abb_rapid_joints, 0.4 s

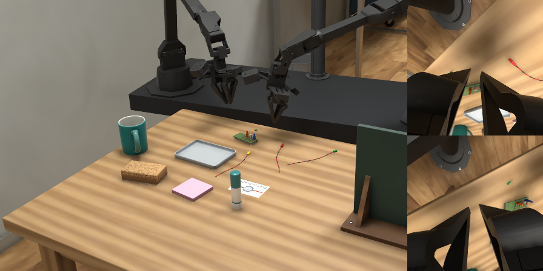R joints 54 9 105 2 52 70, 311 -122 75, 13 21 -97, 27 93 24, 15. L joints 55 26 82 -1 60 -5, 356 51 58, 12 -16 -98, 87 49 3, 16. Camera 1861 679 791, -78 -45 -43, -47 88 -7
T_ROB_R: MoveAbsJ [53.6,9.2,105.3,1.7,51.5,69.5], vmax, fine, tool0;
T_ROB_R: g_MoveTo 15.3;
T_ROB_L: MoveAbsJ [55.0,26.3,82.2,-0.5,59.6,-5.4], vmax, fine, tool0;
T_ROB_L: g_MoveTo 15.8;

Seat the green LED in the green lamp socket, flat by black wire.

T_ROB_R: MoveAbsJ [56.4,20.1,90.6,0.0,56.8,106.2], vmax, fine, tool0;
T_ROB_L: MoveAbsJ [44.5,13.2,101.7,0.0,51.0,4.4], vmax, fine, tool0;
